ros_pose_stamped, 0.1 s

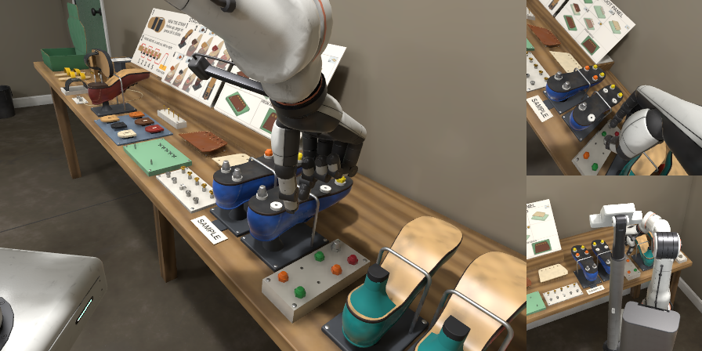R 494 243 170, 1 0 -100, 48 88 0, 7, tips 21 45 176, 22 87 178, 9 61 105, -14 57 93, -30 56 84. Base. Camera 458 -233 458, -4 88 -48, 100 8 6
pose: {position: {x: 0.4943, y: 0.2426, z: 0.1696}, orientation: {x: 0.248, y: 0.969, z: 0.001, w: 0.005}}
gripper: {position: 0.0074}
thumb: {thumb_x: 0.0213, thumb_y: 0.0454, thumb_z: 0.1761}
index: {index_x: 0.0220, index_y: 0.0868, index_z: 0.1777}
middle: {middle_x: 0.0092, middle_y: 0.0615, middle_z: 0.1053}
ring: {ring_x: -0.0138, ring_y: 0.0571, ring_z: 0.0933}
little: {little_x: -0.0303, little_y: 0.0557, little_z: 0.0844}
base: {forward: 0.0000, left: 0.0000, turn_left: 0.000}

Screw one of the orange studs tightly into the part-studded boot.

pose: {position: {x: 0.4852, y: 0.2128, z: 0.1419}, orientation: {x: 0.192, y: 0.981, z: -0.002, w: -0.004}}
gripper: {position: 0.0076}
thumb: {thumb_x: 0.0206, thumb_y: 0.0453, thumb_z: 0.1761}
index: {index_x: 0.0218, index_y: 0.0865, index_z: 0.1776}
middle: {middle_x: 0.0091, middle_y: 0.0615, middle_z: 0.1055}
ring: {ring_x: -0.0139, ring_y: 0.0570, ring_z: 0.0931}
little: {little_x: -0.0295, little_y: 0.0557, little_z: 0.0847}
